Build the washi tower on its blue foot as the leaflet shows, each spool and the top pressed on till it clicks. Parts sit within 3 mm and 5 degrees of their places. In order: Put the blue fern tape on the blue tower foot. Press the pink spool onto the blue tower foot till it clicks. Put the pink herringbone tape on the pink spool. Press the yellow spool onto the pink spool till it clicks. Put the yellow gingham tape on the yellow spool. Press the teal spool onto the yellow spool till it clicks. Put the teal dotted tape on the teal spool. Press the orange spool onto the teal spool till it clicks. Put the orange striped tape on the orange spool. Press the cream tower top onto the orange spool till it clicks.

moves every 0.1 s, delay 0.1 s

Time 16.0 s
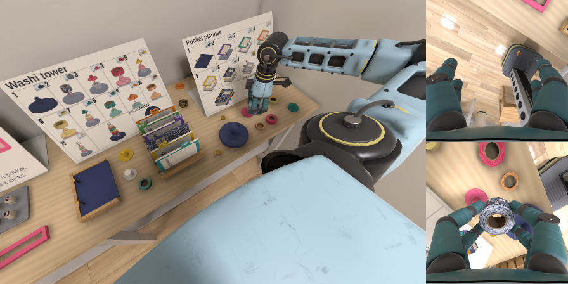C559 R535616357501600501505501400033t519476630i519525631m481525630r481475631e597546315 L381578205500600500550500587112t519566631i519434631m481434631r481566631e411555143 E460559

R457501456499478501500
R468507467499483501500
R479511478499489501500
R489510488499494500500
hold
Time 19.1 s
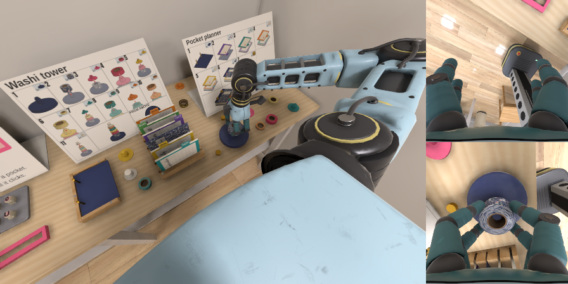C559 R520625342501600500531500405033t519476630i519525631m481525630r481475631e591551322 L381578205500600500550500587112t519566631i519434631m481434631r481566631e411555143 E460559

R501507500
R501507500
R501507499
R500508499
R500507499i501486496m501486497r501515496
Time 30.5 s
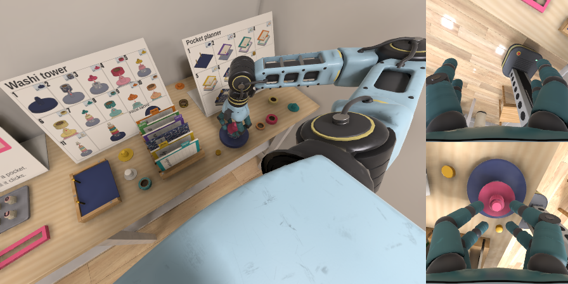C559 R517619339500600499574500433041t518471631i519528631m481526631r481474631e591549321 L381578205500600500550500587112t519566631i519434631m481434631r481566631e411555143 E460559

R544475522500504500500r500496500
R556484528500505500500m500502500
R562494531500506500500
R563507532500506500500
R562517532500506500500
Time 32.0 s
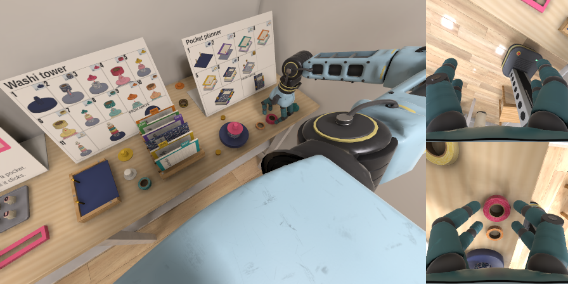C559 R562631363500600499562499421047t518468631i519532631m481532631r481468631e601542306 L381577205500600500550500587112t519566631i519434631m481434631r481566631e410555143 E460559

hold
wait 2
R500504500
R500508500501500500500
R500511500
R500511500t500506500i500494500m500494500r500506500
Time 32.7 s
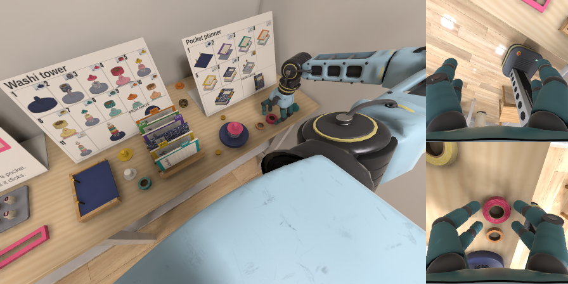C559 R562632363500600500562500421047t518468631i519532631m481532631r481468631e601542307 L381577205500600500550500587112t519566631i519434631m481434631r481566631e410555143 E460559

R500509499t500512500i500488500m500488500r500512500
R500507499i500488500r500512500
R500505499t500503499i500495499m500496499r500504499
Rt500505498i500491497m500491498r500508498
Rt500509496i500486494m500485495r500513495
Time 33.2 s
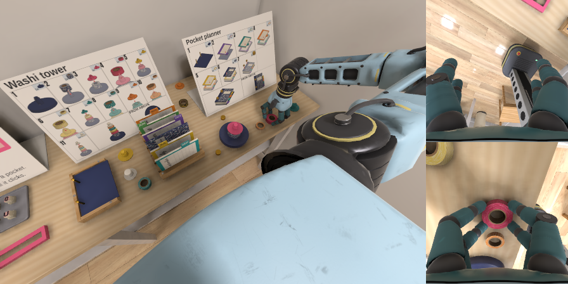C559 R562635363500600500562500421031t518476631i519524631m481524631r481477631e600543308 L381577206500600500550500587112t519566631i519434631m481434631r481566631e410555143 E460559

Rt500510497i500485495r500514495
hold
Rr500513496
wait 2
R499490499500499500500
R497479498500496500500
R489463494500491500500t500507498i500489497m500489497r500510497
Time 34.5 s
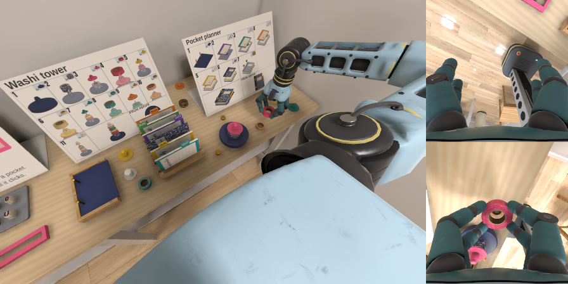C559 R549615357500600501580501440028t519478630i519522630m481522630r481478630e602541305 L381578205500600500550500587112t519566631i519434631m481434631r481566631e410555143 E460559

R437475469499474500500
R436486468499474500500
R440499470499476500500
R448508474499479501500
R463515481499484501500
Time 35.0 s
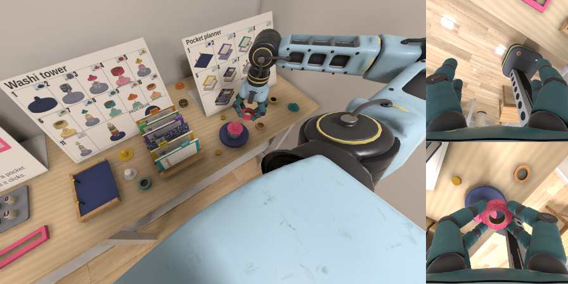C559 R526610345501600500595499470028t519478630i519522630m481522630r481478630e596546316 L381578205500600500550500587112t519566631i519434631m481434631r481566631e411555143 E460559

R477517488500489501500
R489513493t500507499i500490497m500489497r500511497
R496508496t500505499i501492498m501492498r501508498
hold
hold
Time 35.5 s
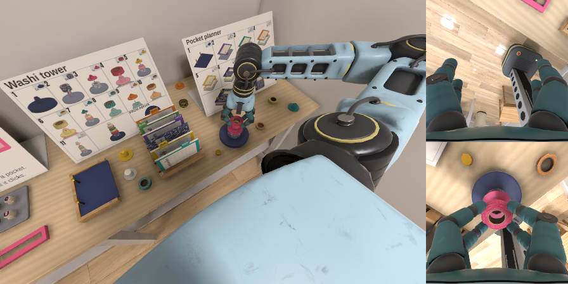C559 R520615342500600500598500479028t519477630i519522631m481523630r481478630e592548320 L381578205500600500550500587112t519566631i519434631m481434631r481566631e411555143 E460559

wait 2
R500501500
R500503499
R500505499
R500506499
R501507499
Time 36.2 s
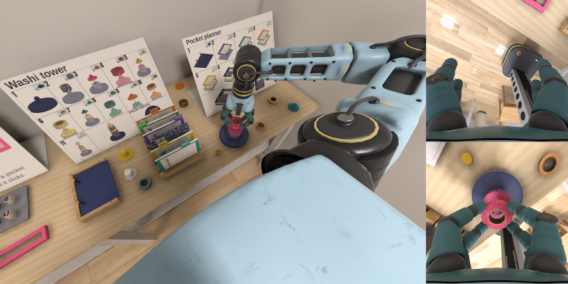C559 R520616342500600500598500479028t519477630i519522631m481523630r481478630e592549321 L381578205500600500550500587112t519566631i519434631m481434631r481566631e411555143 E460559

R501508499
R501508499
R501508499
R500507499
R500507499
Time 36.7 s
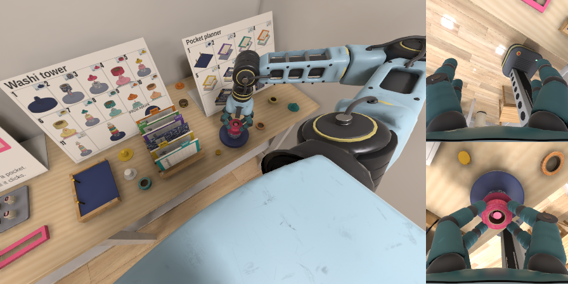C559 R520619342500600500598500479028t519477630i519522631m481523630r481478630e592549321 L381578205500600500550500587112t519566631i519434631m481434631r481566631e411555143 E460559

R501507500
R501508499
hold
Ri501492498m501491498r501508498
R500501499
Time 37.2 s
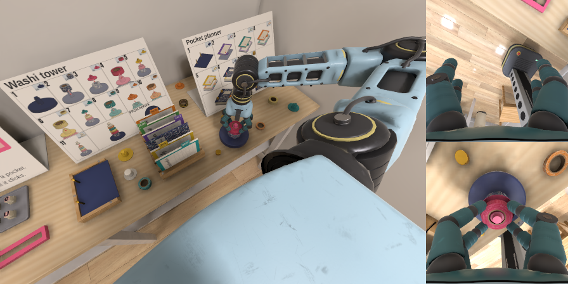C559 R520622342500600500598500479028t519478630i519522631m481523630r481478630e591549321 L381578205500600500550500587112t519566631i519434631m481434631r481566631e411555143 E460559

Rt499506498i501490497m501489497r501510497
Rt499507498i501488496m501488496r501512496
Rt499508498i501487496m501486495r501513496
Rt500506499i501489497m501489497r501511497
Rt500502499i500496499m500496499r500504499
R500500499499500501500t500499500i500501500m500501500r500499500
Rt500497500i500503500m500503500r500497500
Rt500495500i500505500m500505500r500495500
Rt500491500i500509500m500508500r500491500
R501499500t500492500i500509500m500509500
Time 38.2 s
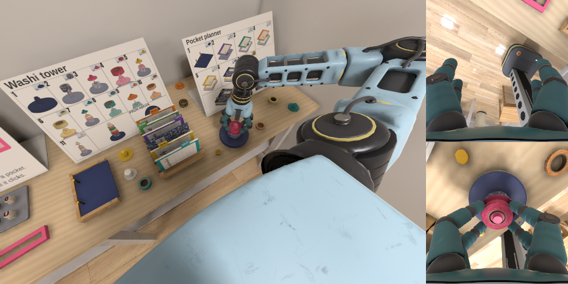C559 R520622342499600499598501479039t519472630i519527631m481527630r481473630e591549321 L381577205500600500550500587112t519566631i519434631m481434631r481566631e411555143 E460559

R501495500t500495501i500506501m500505501r500495501
R501490500t500499501i500502501
R500479499500497500500
R498468499500494500500i500499500
R487458496500489500500
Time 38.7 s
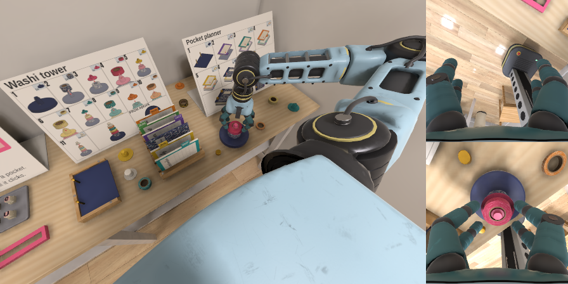C559 R519617342499600499598501481048t519468631i519533632m481533631r481468631e592549321 L381577205500600500550500587112t519566631i519434631m481434631r481566631e411555143 E460559

R473453493500484500500t500505500i500495500m500495500r500505500
R456458489500481500500i500494500
R443466486500479500500t500505500m500495500r500505500e451515541
R436473485500479500500i500497499m500497499
R433477484500479500500t500506499i500491498m500491498r500509498
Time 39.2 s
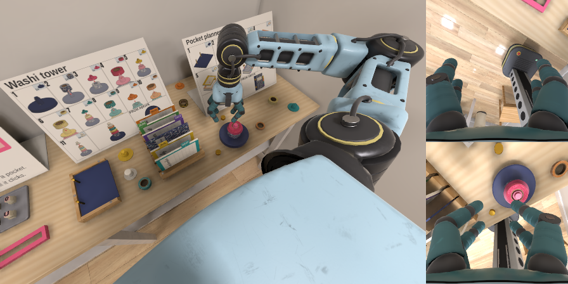C559 R503602339499600499600501505038t519473631i519527631m481528631r481473631e580553332 L381578205500600500550500587112t519566631i519434631m481434631r481566631e411555143 E460559

R433479483500479500500t500502499i500496499m500497499r500503499
R432479482500479500500t499500500i500500501m500499500r500501500
R431481482500479501500t500498501i500503501m500502501r500497501 L501499499
R430483482501478501500
R429489481501478501500
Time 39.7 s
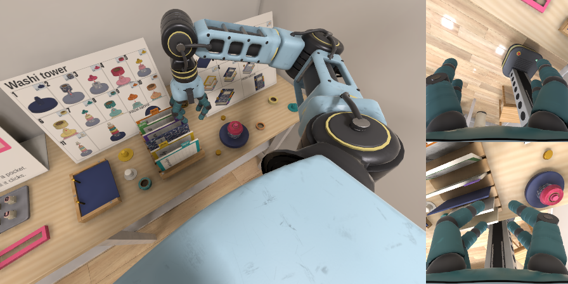C559 R477594332500600499595500532034t519474631i519525631m481525631r481475631e551556343 L381578205500600500550500587112t519566631i519434631m481434631r481566631e411555143 E460559

R428494481501478501500
R428501481500478501500
R428504482500478502500
R428507482500478502500
R428508482501478502500
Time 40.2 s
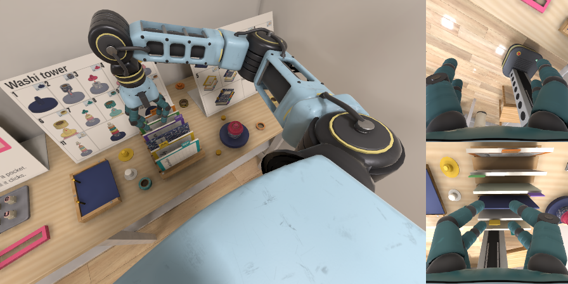C559 R449594325501600499581500559035t519474632i519525631m481526631r481474631e522556340 L381578205500600500550500587112t519566631i519434631m481434631r481566631e411555143 E460559

R428509482501478502500
R430513482501478502500
R441526485501479502500
R456542489501479502500
R474554494501480502500
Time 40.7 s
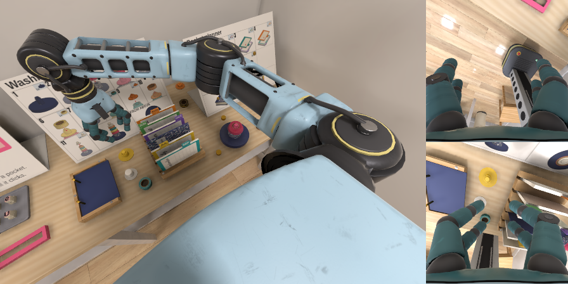C559 R423601319502600499560500580035t519474632i519525631m481526631r481474631e498555328 L382578205500600500550500587112t519566631i519434631m481434631r481566631e412555143 E460559

R488558498501481503500
R497556500500483502500
R500552501500485502500
R501543501500489502500
R501534500501492501500
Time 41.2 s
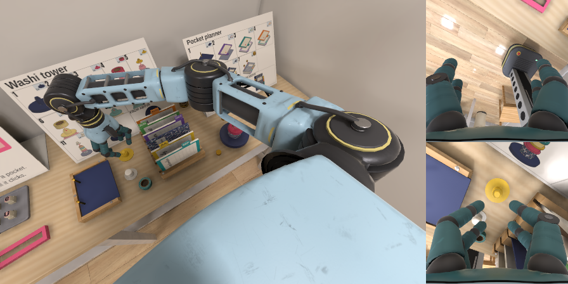C559 R419622318500600499541501591035t519474632i519525631m481526631r481474631e496564325 L381578205500600500550500587112t519566631i519434631m481434631r481566631e411555143 E460559

R502521500
R502511500
R502504500500499501500
hold
hold
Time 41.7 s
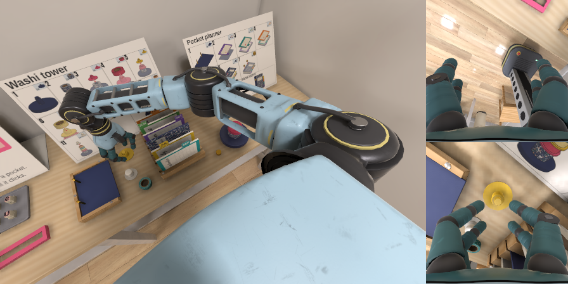C559 R420628318500600500537500593035t519474632i519525631m481526631r481474631e496566324 L381578205500600500550500587112t519566631i519434631m481434631r481566631e411555143 E460559

hold
hold
hold
R502499500
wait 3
R503509500
R504517501501500500500
R504520501
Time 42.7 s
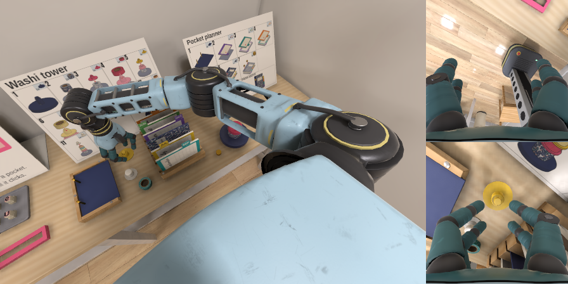C559 R420630319500600500537500593035t519474632i519525631m481526631r481474631e497567324 L381578205500600500550500587112t519566631i519434631m481434631r481566631e411555143 E460559

R502516500t500507500i500494500m500494500r500506500
R502511500t500513500i500488500m500488500r500512500
R502508500i500488500m500488500r500512500
R502505500500500500500t500504499i500495499m500495499r500505499
Rt500508497i500488496m500489496r500511496
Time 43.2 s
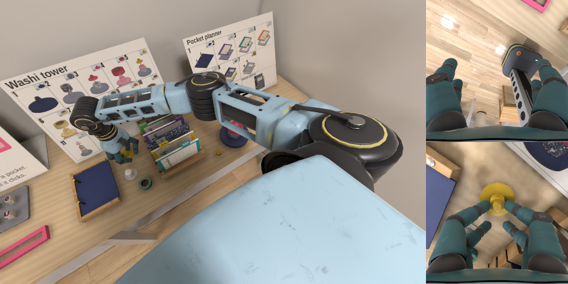C559 R420634319500600500537500593017t519484632i519518632m481515631r481485631e497569324 L381578205500600500550500587112t519566631i519434631m481434631r481566631e411555143 E460559

R501502500t500513493i500479490m500483491r500518491
Rt500516493i500476489m500480490r500521490
Rr500515492
Rt500516494i500475489
Rm500488494r500512494
hold
R501499500
R501490500500501500500
R501478500500502500500
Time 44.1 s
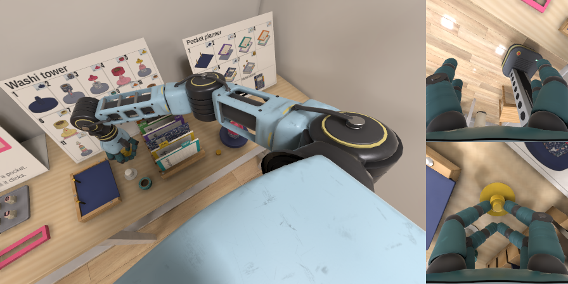C559 R420635319500600500537500593015t519486631i519516631m481506627r481495627e496569323 L381578206500600500550500587112t519566631i519434631m481434631r481566631e411555143 E460559

R501462500500505500500
R502451500499507500500
R504445500499509500500
R507442501499510500500
R515440503500511500500
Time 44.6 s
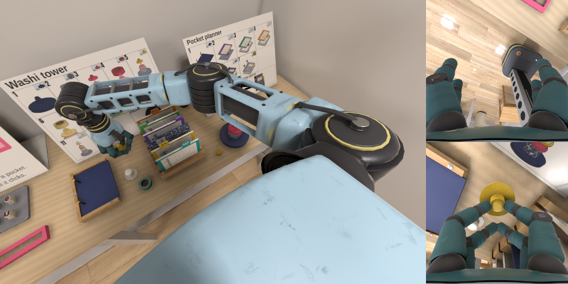C559 R421619319500600500545500590015t519486631i519516631m481506627r481495627e498561327 L381578205500600500550500587112t519566631i519434631m481434631r481566631e411555143 E460559

R525438505500512499500
R538442507500513499500
R550448509500514499500
R561457511500514499500e549484528
R569465513499514499500e558481528
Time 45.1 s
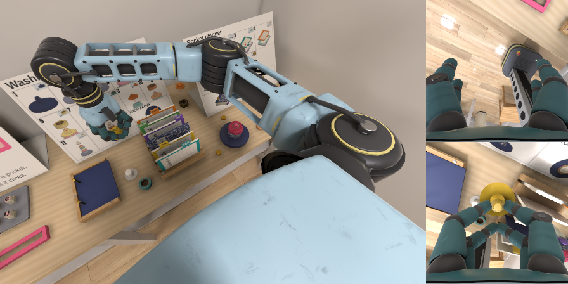C559 R432597321499600500559500581015t519486631i519516631m481506627r481495627e510553336 L382578205500600500550500587112t519566631i519434631m481434631r481566631e412555143 E460559

R573471514499514499500
R575475514499514499500e567483519
R577481513499514498500e570483513
R578488513499514498500 Le499500501
R579498513499515498500
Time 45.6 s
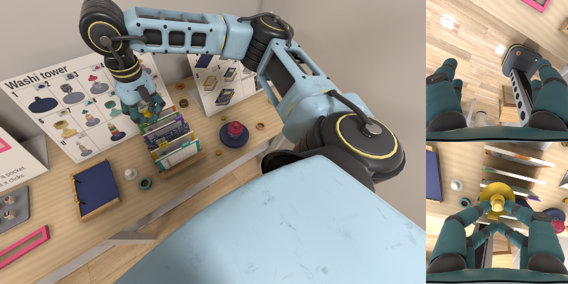C559 R459587326498600501573501569015t519486631i519516631m481506627r481495627e536547343 L381577205500600500550500587112t519566631i519434631m481434631r481566631e411555143 E460559

R578507514499515499500
R577518513499515499500t500515494i500474487
R574526513499514499500
R572531512499514498500
R571534512499514498500
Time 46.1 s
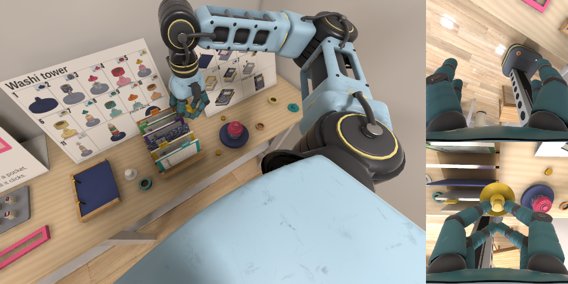C559 R488592332498600500585501553015t519486631i519516631m481506627r481495627e567549338 L381578205500600500550500587112t519566631i519434631m481434631r481566631e411556143 E460559

R570536512500514498500
R568538511500514499500
R562538510500513499500
R552536508500511499500
R537531506500508499500
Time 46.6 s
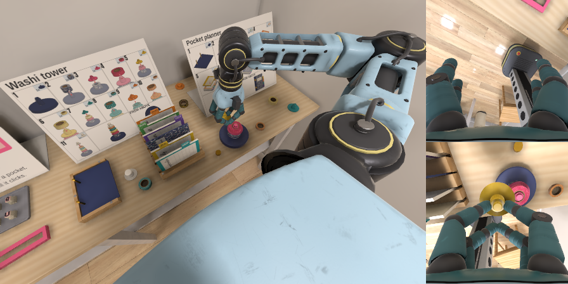C559 R514606336499600500593501537015t519486631i519516631m481506627r481495627e591549322 L381578205500600500550500587112t519566631i519434631m481434631r481566631e411556143 E460559

R523525503500506499500
R512517501
R506509500
hold
hold
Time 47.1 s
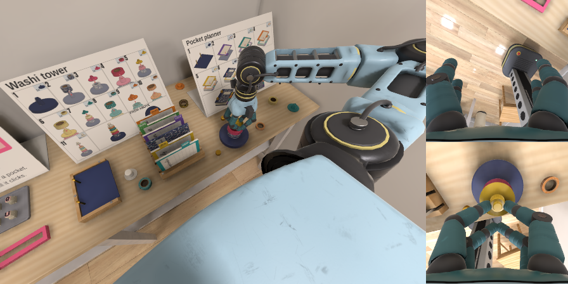C559 R521615338500600499595500531015t519486631i519516631m481506627r481495627e594549318 L381578206500600500550500587112t519566631i519434631m481434631r481566631e411556143 E460559

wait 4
R500500499
hold
hold
hold
R500501499501500501500
R500502499
R500504498
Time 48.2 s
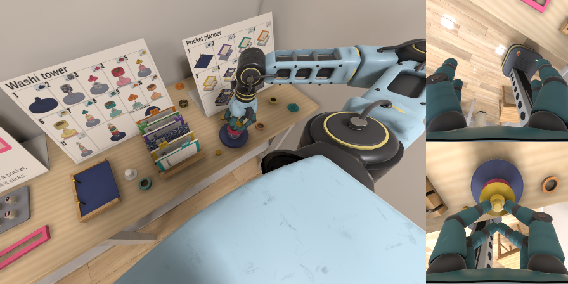C559 R521615338500600500595500531015t519486631i519516631m481506627r481495627e594549318 L381578206500600500550500587112t519566631i519434631m481434631r481566631e411556143 E460559

R500505499
R500505499
R500505500
hold
hold
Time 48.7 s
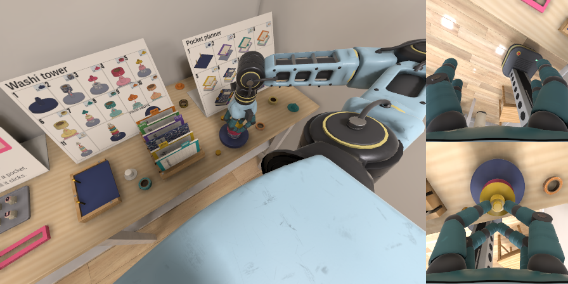C559 R521617337500600500595500530015t519486631i519516631m481506627r481495627e594549318 L381578206500600500550500587112t519566631i519434631m481434631r481566631e411556143 E460559

R500501499
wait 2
R501505500
R500508500
R500511500
R500513500
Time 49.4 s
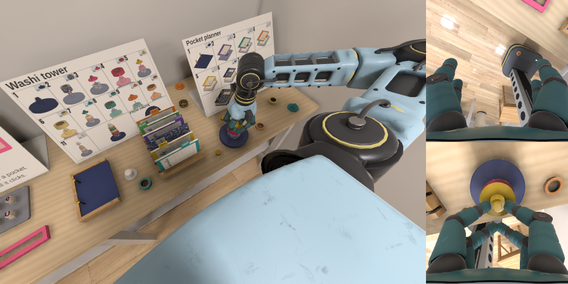C559 R521618338499600501595500530014t519486631i519516631m481506627r481495627e594549319 L381578206500600500550500587112t519566631i519434631m481434631r481566631e411556144 E460559

R501513500t500516493i500475489
hold
R501507500
R501502500
R501499501
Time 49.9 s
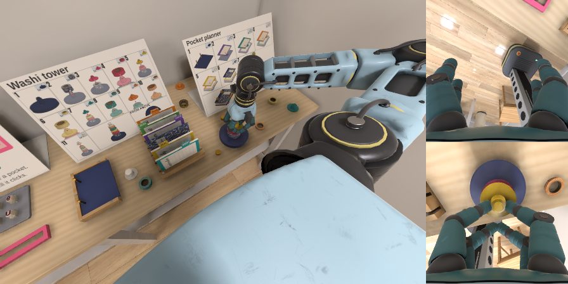C559 R521618338499600502595500530014t519487630i519517630m481506627r481495627e594549319 L381578206500600500550500587112t519566631i519434631m481434631r481566631e411556144 E460559

R501497501
hold
hold
hold
R500499500
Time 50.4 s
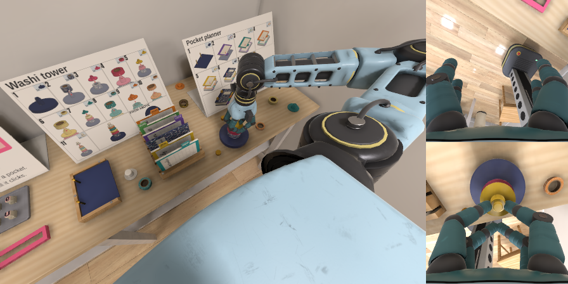C559 R521617338500600500595500530015t519486630i519517631m481506627r481495627e594549318 L381578206500600500550500587112t519566631i519434631m481434631r481566631e411556143 E460559

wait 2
Rt500508497i500487495m500494497r500506497
R500500500t500499500i500499500m500499500r500499500
Rt500498500i500502500m500502500r500498500
Rt500496500i500504500m500504500r500496500
Rt500491500i500509500m500512502r500488502
Rt500490501i500510500m500514503r500486503
R501496499t500493500i500505500m500513503r500486503
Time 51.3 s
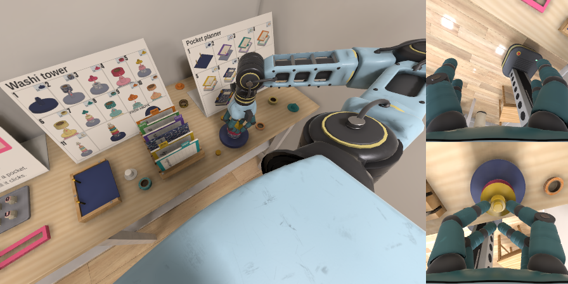C559 R521618338500600500595500530028t519479631i519523631m481513628r481487628e594549318 L381578206500600500550500587112t519566631i519434631m481434631r481566631e411556143 E460559

R502490499t500496500i500503500m500511502r500489502
R503479501t500496500i500502499m500510501r500490501
R507472505t500496500i500502500
R517471518i500502500m500505501
R529477531
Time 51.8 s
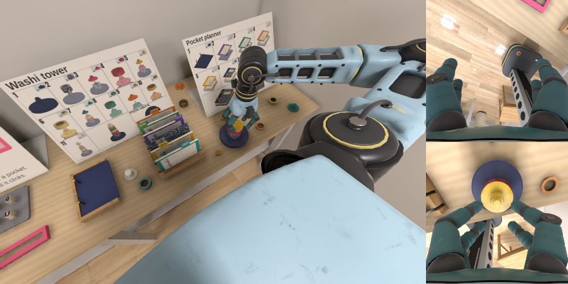C559 R522611338499600500595500531041t519471631i519529631m481528630r481472631e596548316 L381578206500600500550500587112t519566631i519434631m481434631r481566631e411556143 E460559

R539491542e512499483
R544503548
R546513550
R547519551
R548521551
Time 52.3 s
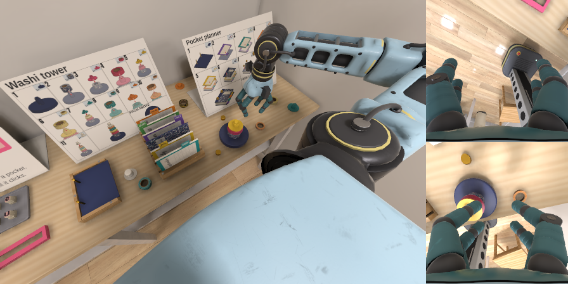C559 R536609355499600500595501531043t519470631i519529631m481530631r481471631e599547311 L381578206500600500550500587112t519566631i519434631m481434631r481566631e410555143 E460559

R548522551
R548522551
R547523551
R547524550
R545525548
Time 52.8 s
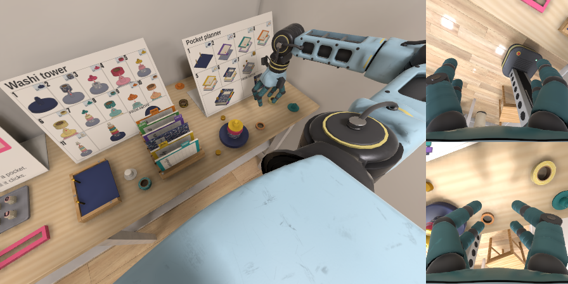C559 R554618375499600499595501530043t519470631i519529631m481530631r481471631e597547314 L381578205500600500550500587112t519566631i519434631m481434631r481566631e410556143 E460559

R541526543
R534526536
R524524524
R515521515
R507515507
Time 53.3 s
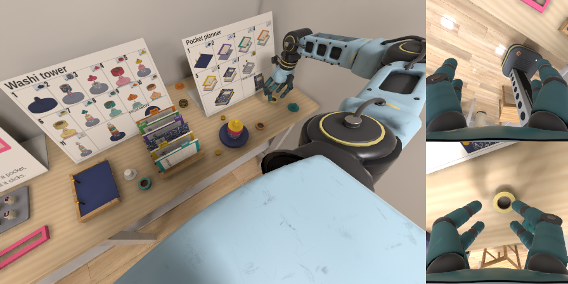C559 R568628390499600499595501530043t519470631i519529631m481530631r481471631e591550321 L381578205500600500550500587112t519566631i519434631m481434631r481566631e410555143 E460559

hold
hold
hold
hold
hold
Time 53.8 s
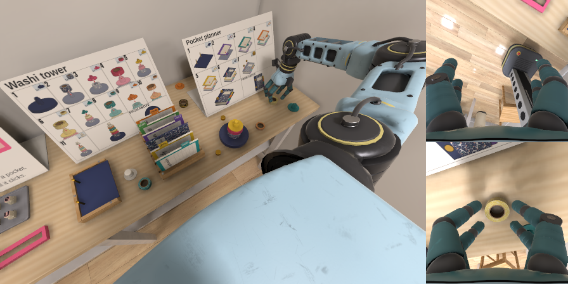C559 R569631391499600500595500531043t519470631i519529631m481530631r481471631e591551322 L381578205500600500550500587112t519566631i519434631m481434631r481566631e410555143 E460559

R501505498500500499500
R501510498
R501512498
R501511499t500506500i500494500m500494500r500505500
R500509499t500512500i500488500m500488500r500511500
R500507499t500512500i500488500m500488500r500511500
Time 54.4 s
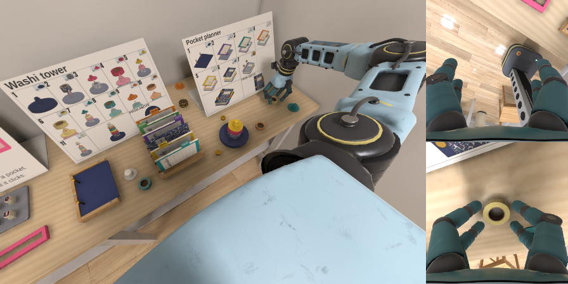C559 R569634391500600500595500531038t519473631i519527631m481527631r481473631e590552323 L381578205500600500550500587112t519566631i519434631m481434631r481566631e410555143 E460559

Rt500502500i500496499m500496499r500504500
Rt500504499i500491497m500491497r500508498
Rt500508497i500485494m500485494r500514495
R501502499t500510496i500484494m500484494r500516494
hold
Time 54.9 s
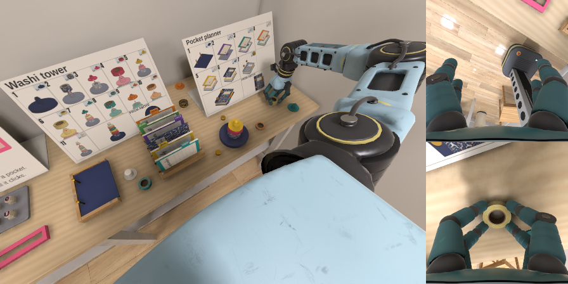C559 R569636391500600500595500531024t519480631i519520631m481520631r481479631e590552323 L381578205500600500550500587112t519566631i519434631m481434631r481566631e410555143 E460559

hold
Rt499508498
hold
R500499499
R499491498
R497481496
R489470488
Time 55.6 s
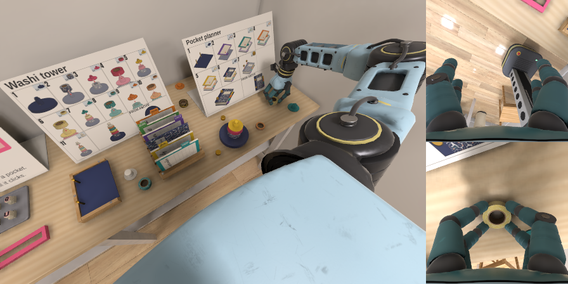C559 R569634390500600500595500530023t519480630i519520630m481520630r481479630e590551322 L381578205500600500550500587112t519566631i519434631m481434631r481566631e410555143 E460559

R480464479
R469464468
R461467461e516493482
R456472455e513496483
R453475453
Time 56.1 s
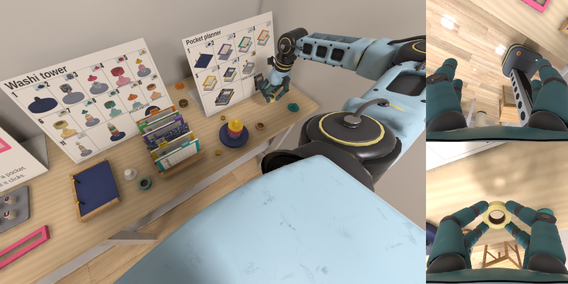C559 R558621380501600501595499531023t519480630i519520630m481520630r481479630e596548316 L381578206500600500550500587112t519566631i519434631m481434631r481566631e410555143 E460559

R452478451
R451479450
R451479450
R451479450
R451480450
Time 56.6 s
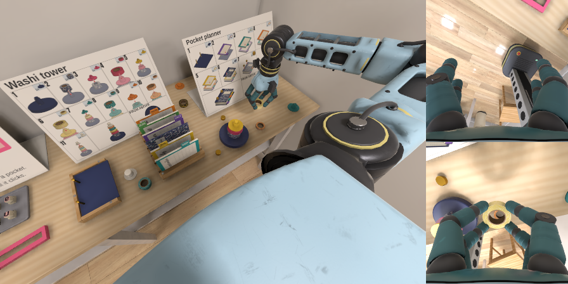C559 R539613361501600501595499531023t519480630i519520630m481520630r481479630e598547313 L381577206500600500550500587112t519566631i519434631m481434631r481566631e410555143 E460559

R451482451
R456487455
R462493461
R472501471
R482507480
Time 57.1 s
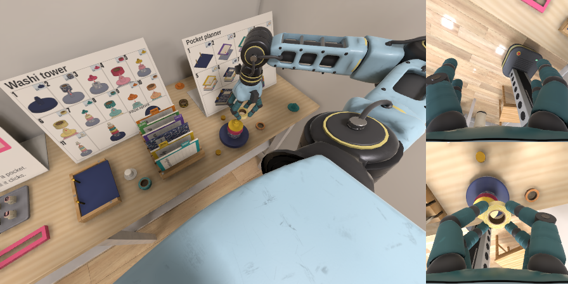C559 R522608345501600501595499530023t519480630i519520630m481520630r481479630e594548319 L381578206500600500550500587112t519566631i519434631m481434631r481566631e410555143 E460559

R491508489
hold
hold
hold
R500500499
hold
